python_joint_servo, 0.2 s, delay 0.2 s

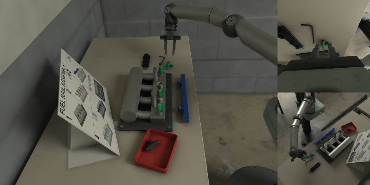R joints 59 77 49 29 -25 98 -122, 535 -450 59, 5 45 -89, -100 9 0, 30. Torso joints 515. Camera 542 707 729, 12 -77 -63, -99 -10 -8
arm.servo_j([1.032, 1.335, 0.854, 0.504, -0.432, 1.715, -2.128])
arm.gripper.move(0.030)
torso.move(0.515)

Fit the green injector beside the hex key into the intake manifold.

arm.servo_j([1.055, 1.324, 0.855, 0.577, -0.425, 1.662, -2.099])
